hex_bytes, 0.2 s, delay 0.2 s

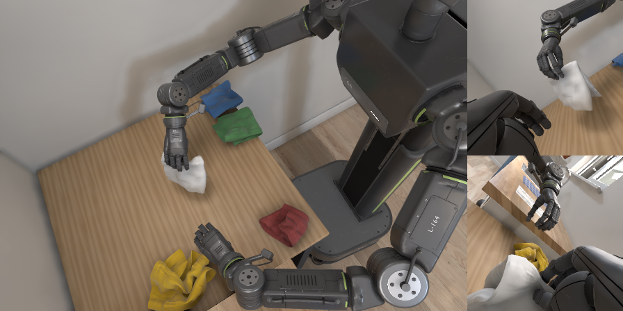R -220 816 432, -11 96 -26, 13 -24 -96, 0, tips 17 42 101, 22 53 106, 4 52 106, -10 44 102, -23 47 91. L -125 837 222, -26 88 40, 62 47 -63, 40, tips 13 -13 104, 18 -66 105, 4 -66 105, -11 -66 102, -23 -68 92. Base. Camera 1802, -8 87 48, 100 9 0

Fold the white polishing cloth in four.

8637FA80082F7CB9B2FFF8008008008008008008008008008008008008008008008008008008008008007FB800800800800800800800800800800800800800800800800800800
